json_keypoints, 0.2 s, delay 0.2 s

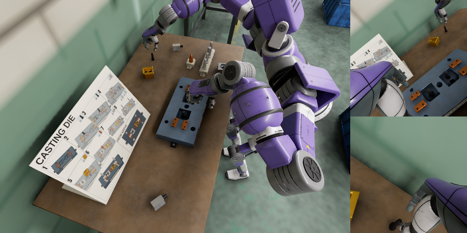R 606 -317 79, 0 0 -100, 94 -35 0, 14, tips 15 26 124, 15 68 126, 6 43 74, -10 40 66. L 393 160 192, 0 1 -100, -91 42 0, 49, tips 15 -2 125, 15 -91 126, 6 -43 74, -10 -40 66. Base. Camera 485 636 792, 0 -57 -82, -100 2 -2
{"right": {"points": [606.0, -317.1, 199.1, 589.8, -310.8, 79.1, 621.9, -322.7, 79.0], "thumb": [15.2, 26.3, 124.3], "index": [15.0, 67.9, 125.6], "middle": [6.4, 43.2, 74.3], "ring": [-10.0, 40.1, 66.1]}, "left": {"points": [392.8, 159.4, 311.6, 361.2, 174.7, 191.7, 424.2, 145.4, 191.5], "thumb": [15.4, -2.4, 124.7], "index": [15.3, -90.5, 125.7], "middle": [6.5, -43.2, 74.1], "ring": [-9.8, -40.4, 66.1]}, "base": [0.0, 0.0, 0.000]}

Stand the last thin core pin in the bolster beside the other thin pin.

{"right": {"points": [605.5, -315.8, 186.3, 589.7, -309.7, 66.3, 621.4, -321.4, 66.3], "thumb": [15.1, 26.7, 124.3], "index": [15.0, 67.9, 125.7], "middle": [6.3, 43.3, 74.6], "ring": [-10.0, 40.5, 65.8]}, "left": {"points": [392.8, 159.2, 311.3, 361.3, 174.5, 191.4, 424.1, 145.3, 191.2], "thumb": [15.3, -2.5, 124.7], "index": [15.4, -90.8, 125.6], "middle": [6.5, -43.2, 73.5], "ring": [-9.8, -40.4, 66.2]}, "base": [-0.1, 0.2, 0.000]}
